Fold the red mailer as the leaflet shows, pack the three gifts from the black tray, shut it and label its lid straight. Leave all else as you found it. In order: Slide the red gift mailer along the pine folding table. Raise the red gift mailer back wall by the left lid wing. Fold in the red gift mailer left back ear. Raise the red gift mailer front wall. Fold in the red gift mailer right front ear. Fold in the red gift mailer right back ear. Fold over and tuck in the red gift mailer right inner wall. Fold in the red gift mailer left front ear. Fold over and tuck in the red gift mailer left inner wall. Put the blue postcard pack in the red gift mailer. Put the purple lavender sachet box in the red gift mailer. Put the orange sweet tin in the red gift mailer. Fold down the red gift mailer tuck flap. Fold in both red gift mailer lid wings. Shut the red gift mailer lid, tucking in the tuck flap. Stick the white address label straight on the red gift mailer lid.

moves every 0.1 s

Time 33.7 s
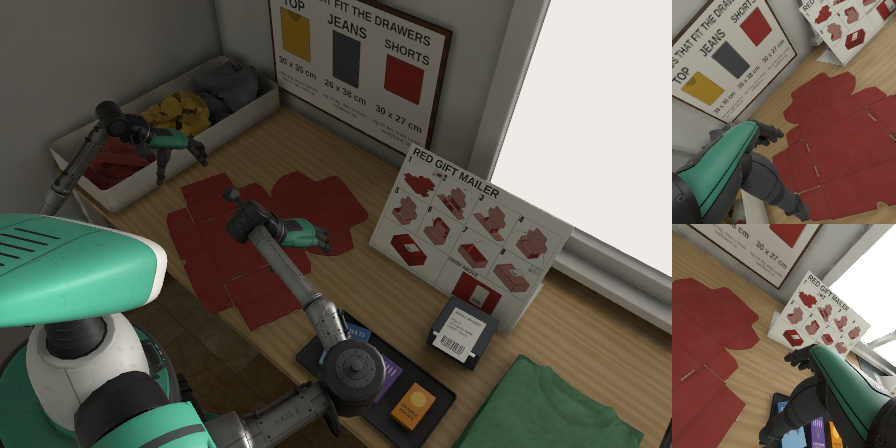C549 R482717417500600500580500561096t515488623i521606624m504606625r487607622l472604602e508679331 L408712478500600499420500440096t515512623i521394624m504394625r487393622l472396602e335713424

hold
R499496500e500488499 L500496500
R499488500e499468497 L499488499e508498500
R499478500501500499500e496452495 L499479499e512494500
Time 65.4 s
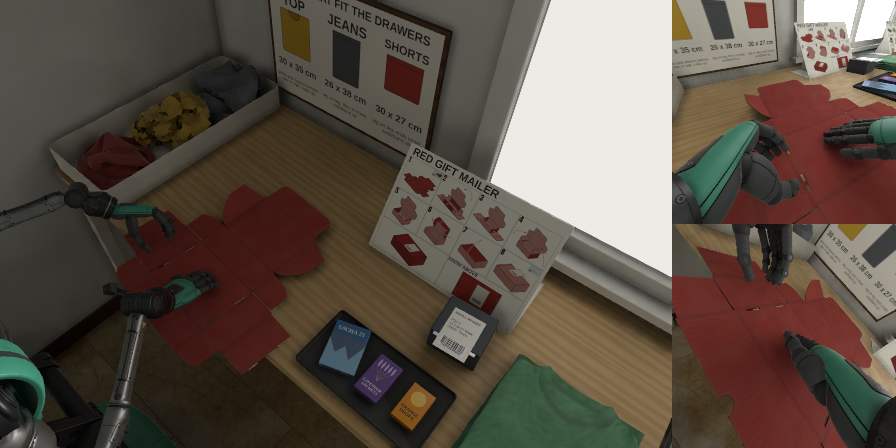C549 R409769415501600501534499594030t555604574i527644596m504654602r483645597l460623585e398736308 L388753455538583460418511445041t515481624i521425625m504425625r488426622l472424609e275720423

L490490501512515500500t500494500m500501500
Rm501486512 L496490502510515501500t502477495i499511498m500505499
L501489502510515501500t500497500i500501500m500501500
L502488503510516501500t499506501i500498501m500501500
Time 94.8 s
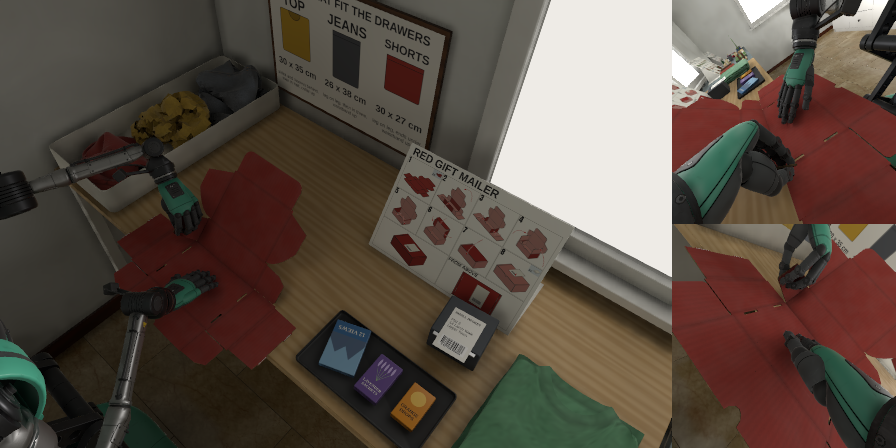C549 R409769415501600501534499594030t555604574i527644596m505653602r483645597l460623585e398736308 L400754465494599487431506572000t515464623i522452624m505446625r488442622l473441609e323698443

L502504485512496494500
L502506481514493493500m500509495r500504498l500500501
L503508483514491493500
L503509486513489494500t505475489i502514493m500507496r500501500
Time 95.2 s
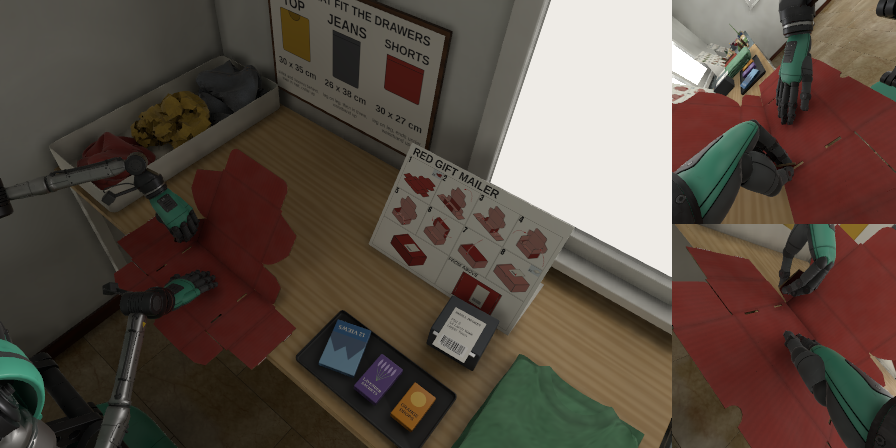C549 R409769415501600500534499594030t555604574i527644596m504654602r483645597l460623585e398737309 L401755459504600506424499565000t514463623i518451624m504449624r488446620l473441609e308703444

L503509489513488495500r500500501l500502499
L503510491512487495500
Rm500485515 L503511491511486494500
L503512492510486493500t502476490m500506497r500502499
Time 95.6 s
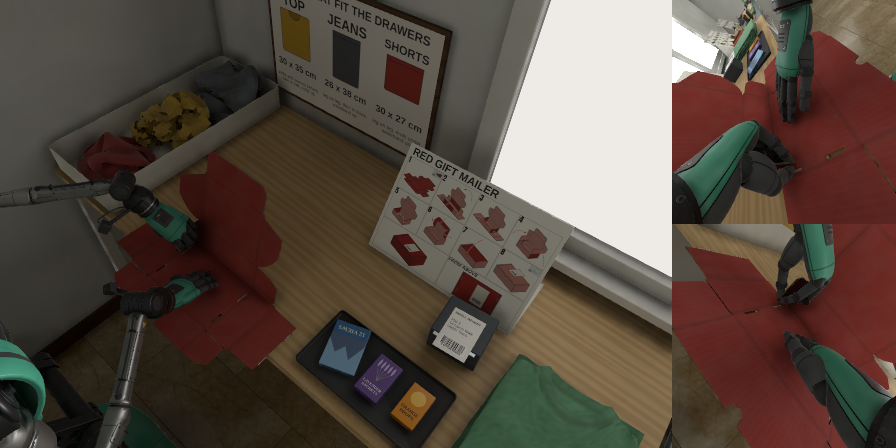C549 R409769415501600501534499594030t555604574i527644596m504654602r483645597l460623585e398737309 L402758455508597524413495549000t516463623i521451624m504449624r488446621l473443608e298706443

L504513494510487493500
Rm500486514 L504516495510487492500
L503518496510489491500
Rm500486514 L502514498506493493500
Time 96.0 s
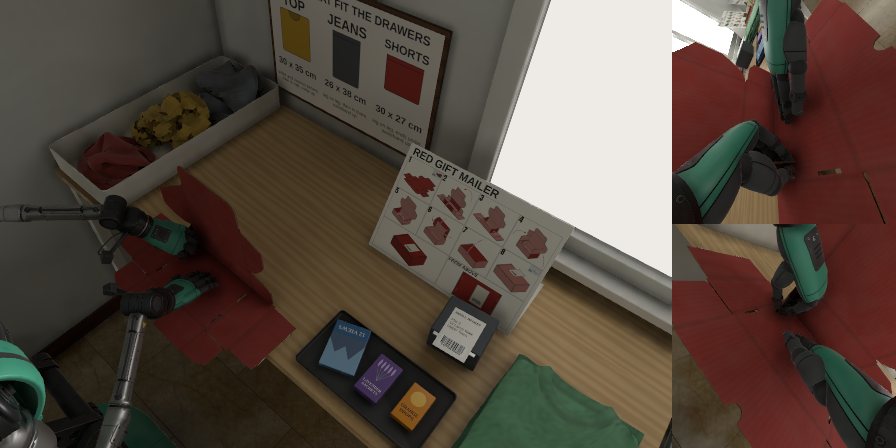C549 R409769415500600501534499594031t555604574i527644596m504654601r483645597l460623585e398737309 L404763453514591539406499534000t516463623i521451624m504449623r488447620l473443608e292710439

Rm500485515 L501508501
Rm501484515 L500507502500499500500
Rm501485514
hold
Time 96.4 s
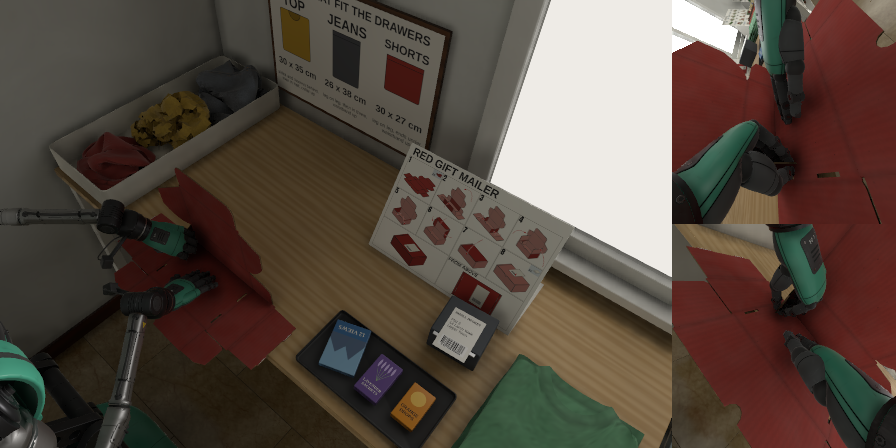C549 R409769415501600501534499594030t555604574i527644596m505654602r483645597l460623585e398737309 L404763453515590540406500533000t516463623i521452624m504449623r488447620l473443608e291711438

R499505495496499502500 Lt503471486i498517491m501506497r501502499
R497491483499496501500 Lt504465481i498520489m501508496r501503499
R495478470503493500500m500485513
R488481467507490499500m500487510 Lt504463480i498522488m501509496
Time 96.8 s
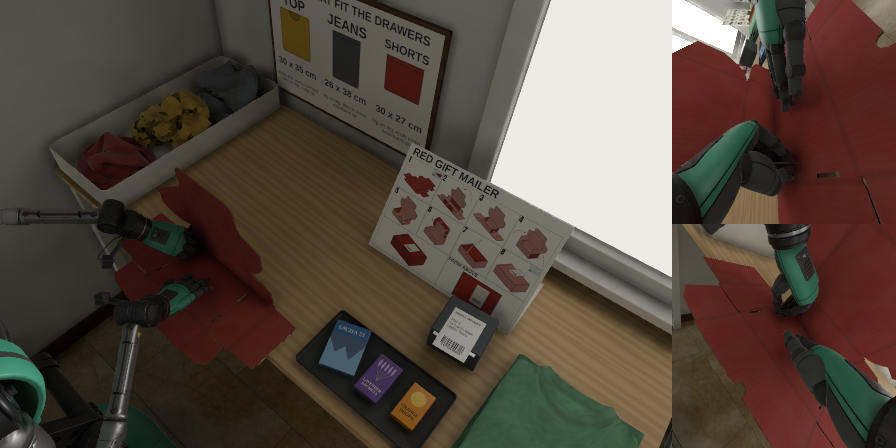C549 R407764407501600505528495596023t555604574i527644596m505640615r483645597l460623585e399736301 L404763453515590540406501533000t515463623i521452624m504450623r488448620l473443608e291711438

R480494471510487499500m500506495 Li498522488r500503499
R474506474511485500500m500511490
R472509475511484500500m500512489
R472510475511484500500m500508492
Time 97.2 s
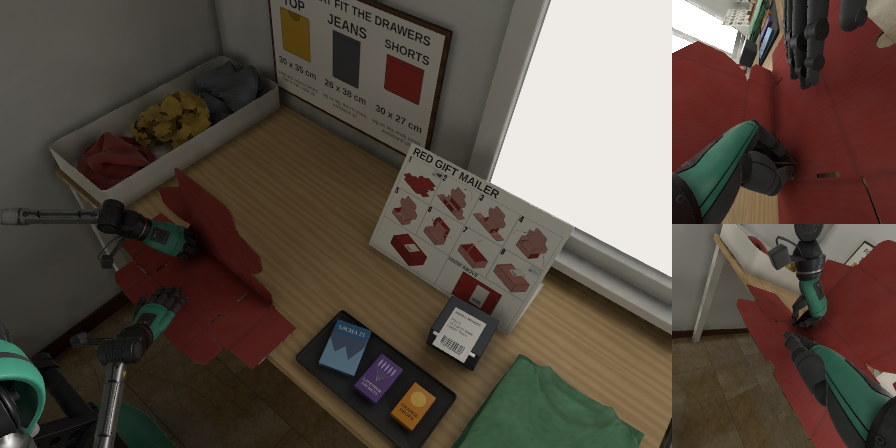C549 R397765397500598521507480598029t555604574i527645596m505650605r483645597l460623585e401730282 L404763453515590540406501533000t515463623i521452624m505450624r488448620l473443608e291711438

R471511475512485500500
R471511475512485500500
R471513477512485500500
R473521484509488500500 Li498522487m500508496r500504498
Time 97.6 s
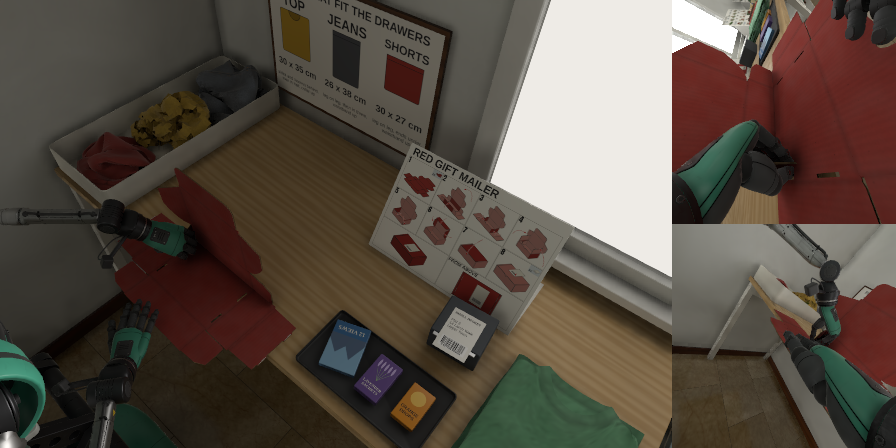C549 R385770387494593536487463592030t555604574i527645596m505653602r483645597l460623585e405721267 L404763453515590540406501533000t515463623i521452624m505450624r488448620l473443608e291711438

R476531493506491500500
R482538507503495500500
R490537519
R501517528
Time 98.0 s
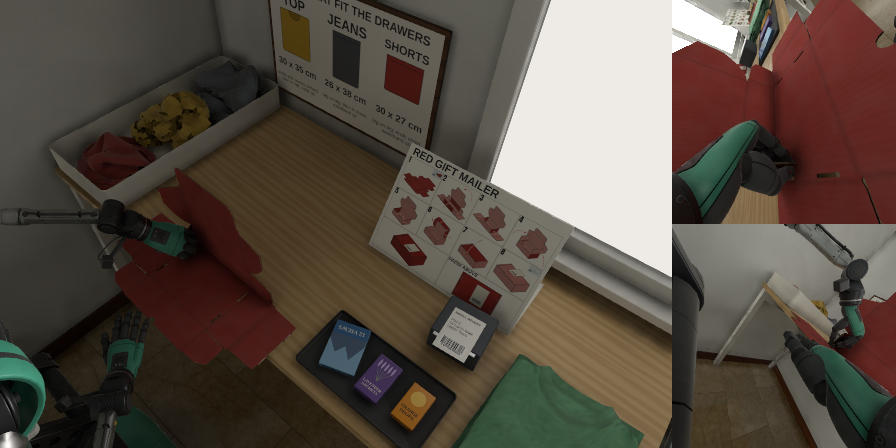C549 R378784391492591540481460590030t555604574i527645596m505653602r483645597l460623585e404724271 L404763453515590540406500533000t515463623i521452624m504450624r487448620l473443608e291711438

R510493530498502500500
R510474522496504500500
R505465513495505500500r500499501l500501499 L500507501
R505462510495506499500l500502498 Li498521488m501507497r501504498
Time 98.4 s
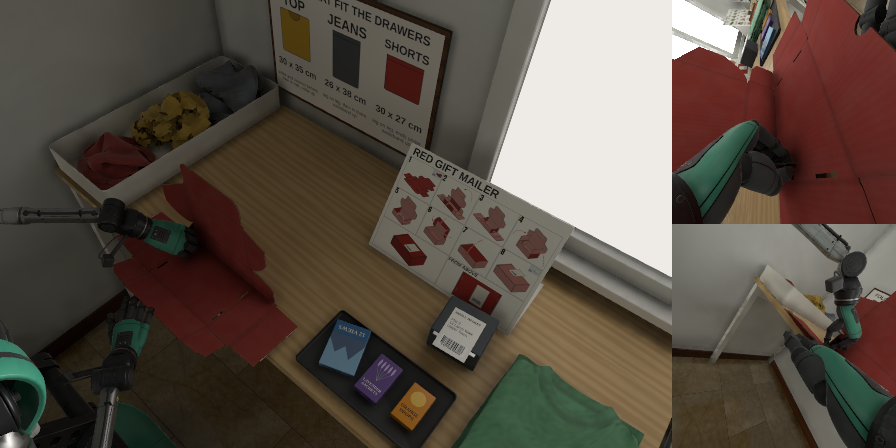C549 R381775398494594535486465593030t555604574i527645596m505653602r483644598l460621588e403728277 L404762453515590540406501533000t515463623i521453624m504450624r487448620l473443608e291711438

R508462514494506499500r500500499
R513466519493507499500 L498511500t506461478i498519490m501509495r501503499
R517471524493507499500l499505494
R520481528493507499500r499502498
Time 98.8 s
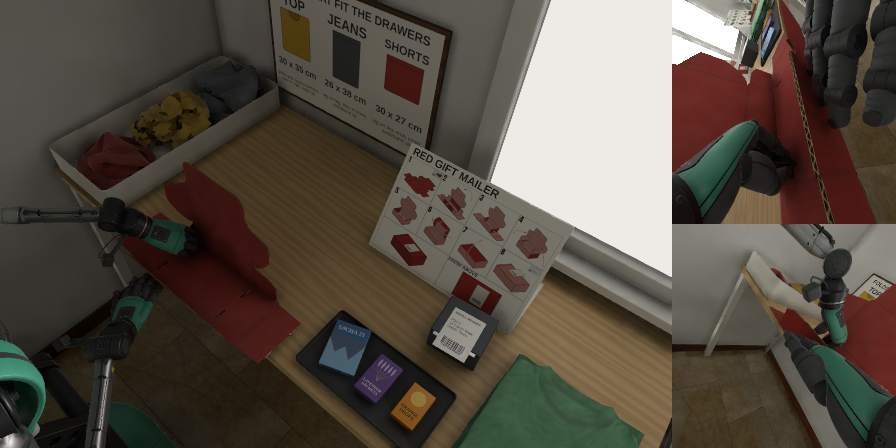C549 R386763405497597525495474597030t555604574i527645596m505653602r485640602l461622587e399732285 L404762453515590540406501533000t515462623i521451625m503449624r488448620l473443608e292711438

R520488526494506499500r498503497l498505494
R513492504501501500500r496505495l499502498 Li498522487m502510494
R507493480508495501500r495505494l500499501
R511492466513492503500r495505494
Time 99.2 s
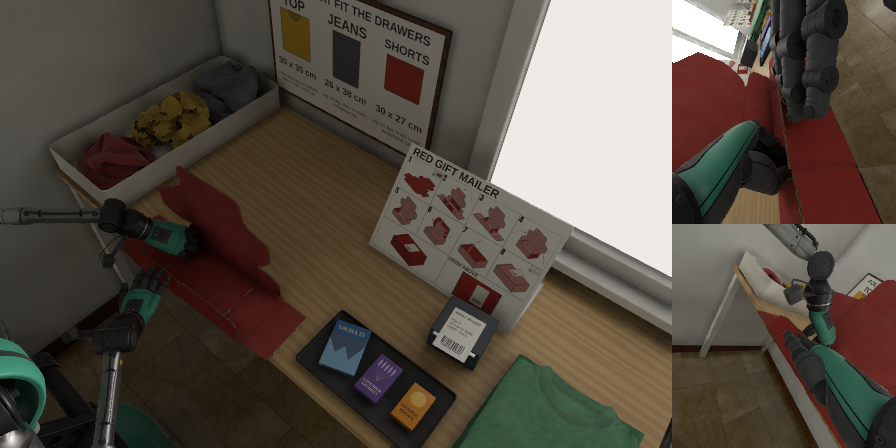C549 R390759404496596529494471595030t555604574i527645596m505653602r483644598l460623585e402732286 L404763453515590540406501533000t515462623i521451625m502450624r488449620l473443608e292711438

R520490466513493505500r495504495l500499501
R532488471508501508500r498502498l500499501
R542486475502509510500r501499502l500499501
R546485477499513512500r502498503
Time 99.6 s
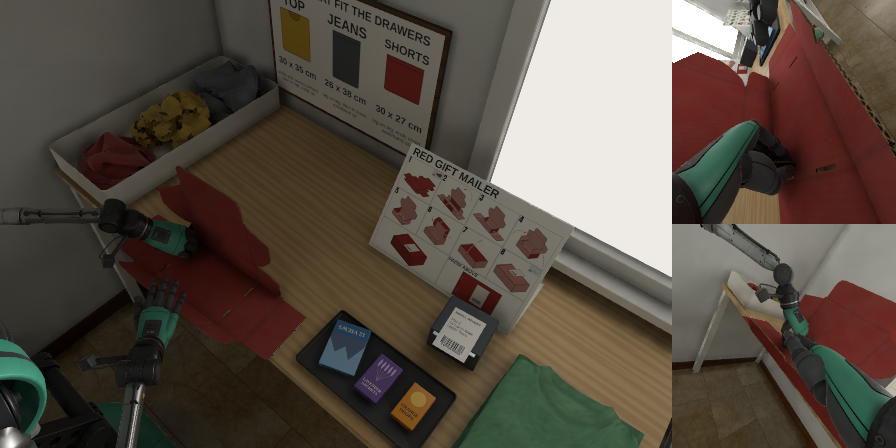C549 R404754393487591539502461592030t555604574i527645596m505653602r481646596l461619590e415718270 L404763453515590540406501533000t515462623i520451625m502450624r488449620l473443608e292711438

R546486477497514512500r502498502l499503496
R538488480497514511500r501499501
R529490483496514511500
R521492485496513512500l500503496
